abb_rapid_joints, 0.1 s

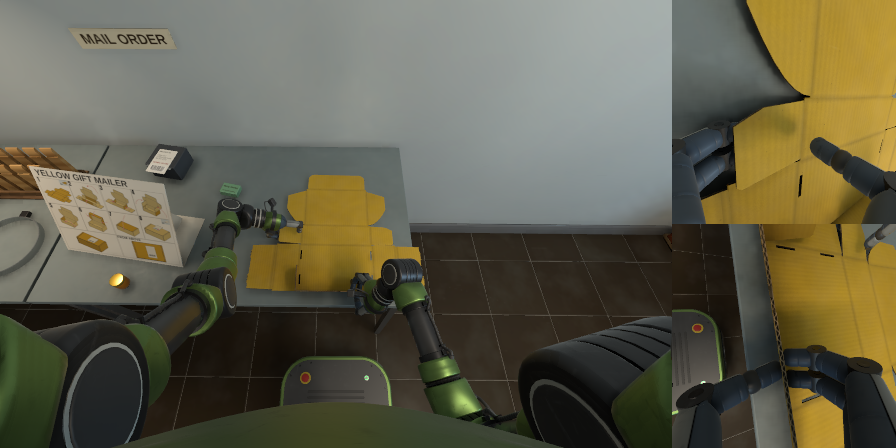R joints -14 -17 106 27 -100 7, 366 -55 52, 39 42 -82, 92 -9 39, 0, tips 0 -9 127, 12 7 129, -12 7 129. L joints 11 24 43 67 -89 57, 583 151 20, 12 -47 -87, -6 -88 47, 48, tips 0 33 130, 12 -32 131, -12 -32 130. Torso joints 715. Base. Head 0 60. Camera 100 1 924, 50 0 -87, 0 -100 0
T_ROB_R: MoveAbsJ [-13.8,-16.8,105.5,26.6,-99.6,6.8], vmax, fine, tool0;
T_ROB_R: g_MoveTo 0.0;
T_ROB_R: Set_thumb [0.0,-9.0,127.1];
T_ROB_R: Set_index [11.5,6.5,128.9];
T_ROB_R: Set_middle [-11.5,7.1,129.0];
T_ROB_L: MoveAbsJ [11.5,24.0,43.2,66.9,-88.7,57.4], vmax, fine, tool0;
T_ROB_L: g_MoveTo 48.0;
T_ROB_L: Set_thumb [0.0,33.0,129.6];
T_ROB_L: Set_index [11.5,-32.4,130.9];
T_ROB_L: Set_middle [-11.5,-31.7,130.3];
Set_torso [715.5];
Set_base [0.0,0.0,0.0];
Set_head [-0.1,60.0];

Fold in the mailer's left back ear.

T_ROB_R: MoveAbsJ [-13.9,-16.8,105.4,26.6,-99.6,7.0], vmax, fine, tool0;
T_ROB_R: Set_thumb [0.0,-9.0,126.1];
T_ROB_R: Set_index [11.5,6.5,127.9];
T_ROB_R: Set_middle [-11.5,7.1,128.0];
T_ROB_L: g_MoveTo 47.8;
T_ROB_L: Set_thumb [0.0,33.2,129.6];
T_ROB_L: Set_index [11.5,-31.6,130.7];
T_ROB_L: Set_middle [-11.5,-32.0,130.3];
